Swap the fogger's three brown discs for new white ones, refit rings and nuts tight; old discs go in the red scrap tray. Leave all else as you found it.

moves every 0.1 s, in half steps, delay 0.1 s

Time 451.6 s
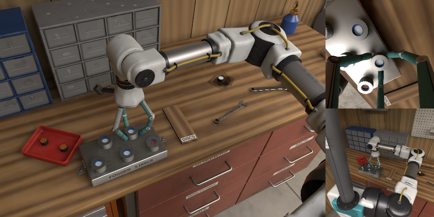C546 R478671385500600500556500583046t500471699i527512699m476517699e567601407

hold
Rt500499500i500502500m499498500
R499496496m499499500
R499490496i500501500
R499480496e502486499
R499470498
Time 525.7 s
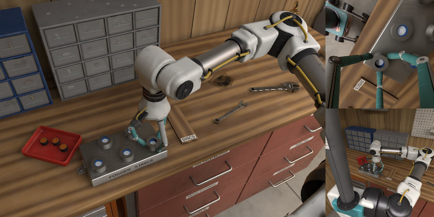C546 R496671375500600500442500581042t500473699i524514699m476514699e580596411

R499498496502354499500e499518503
R499498498502354499500t500498500
R499496498500354500500i501500501m499501500
R501498497500354500500e501516502
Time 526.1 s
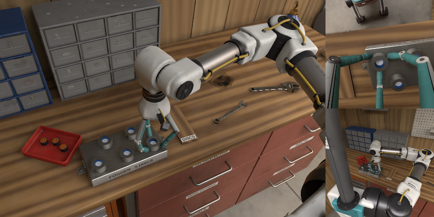C546 R495671374500600500400500507043t500472699i524514699m476514699e580599411

R501498497499354498500
R499498496502354499500
R499498496502354499500e498514501
R499498496500354500500
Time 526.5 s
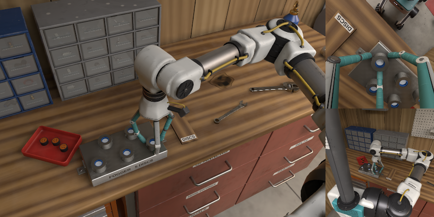C546 R496670375500600500431500427045t500471699i525514699m475515699e579602411

R501498497500354500500
R499498498500356500500e503512501
R499498498500356500500
R499498496502354499500
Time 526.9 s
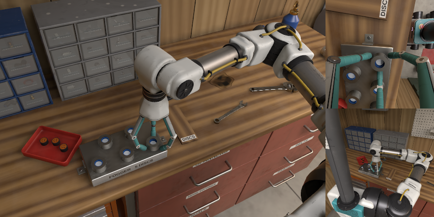C546 R496671374500600500512500401045t500471699i525514699m475515699e579604411

R500498496502354499500
R499498498500360500500t500502500i497499500m501499500
R499498498500396500500t500504500i496498500m503498500e505504502
R499498496500438500500t500504500i496498500
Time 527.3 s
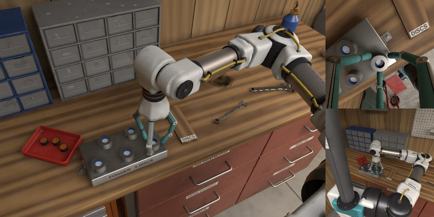C546 R496670374500600500584500445044t500472699i524514699m475515699e579607411

R500498496500472500500t500504500i496497500m503498500
R500498496500488500500t500499500i500499500m503498500
Rt500499500m504498500
R499498498500508500500t500505499i493496498m505498499
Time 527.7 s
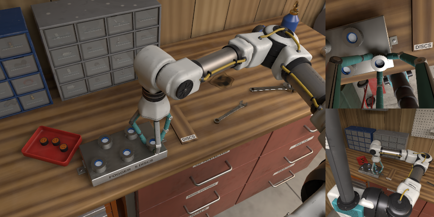C546 R496670374500600500596500471039t500474700i522513700m478512699e579606411

R499498498500552500500t500513497i485491495m512493496
R499498498500598500500t500514496i482489494m515491495
R499498498500630500500m515491495
R499498498502642499500
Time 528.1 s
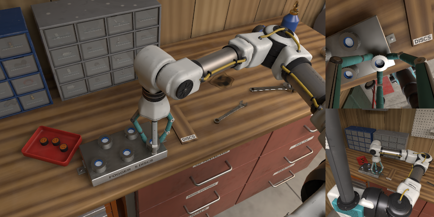C546 R496671374500600500586500448036t500476699i521512699m479512699e579606411

R499498498502646499500e504486500
R499498498502646499500i483490494
R501498497500646500500
R501498497500646500500e504490500
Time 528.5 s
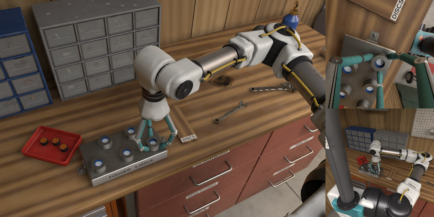C546 R496671374500600500516500401036t500476699i521513699m480512699e579604411

R499498498500646500500
R499496496500646500500e502486499
R499498496500646500500
R500498496500648500500e504482499
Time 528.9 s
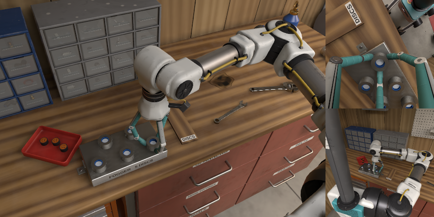C546 R496671374500600500434500425035t500476699i521513699m480512699e579602411

R500498496500648500500
R499496496500646500500
R499498498500646500500
R499498498500646500500e504484499
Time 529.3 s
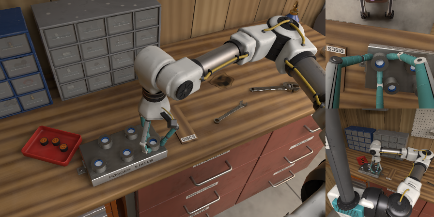C546 R496671374500600500400500503035t500476699i521513699m479512699e580599411

R499496496500646500500
R499496496500646500500
R499498496500646500500t500512497i483491495m515490495e501484497
R499498496500646500500
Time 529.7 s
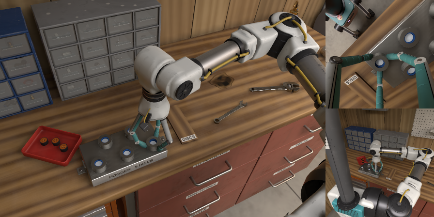C546 R496671374500600500439500579035t500476699i521513699m479512699e580596411

R499498496500646500500
R499498498500638500500e503482497
R499496498500598500500
hold
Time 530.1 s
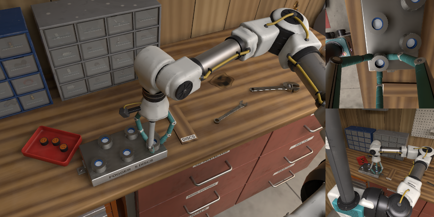C546 R496671374500600500521500598035t500476699i520513699m479512699e580593410

hold
R499498498500504500500
hold
hold
